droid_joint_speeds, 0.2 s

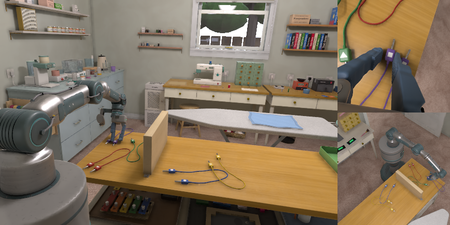R joints 24 81 34 -3 95 -5, 616 -269 798, -47 16 -87, 31 95 0, 28. Torso joints 184. Base. Camera -684 -257 1382, 92 -24 -30, -24 -97 4

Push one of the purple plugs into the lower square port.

[0.00, -0.01, 0.03, 0.00, -0.02, 0.00, 0.69, 0.000, 0.000, 0.000, 0.00]
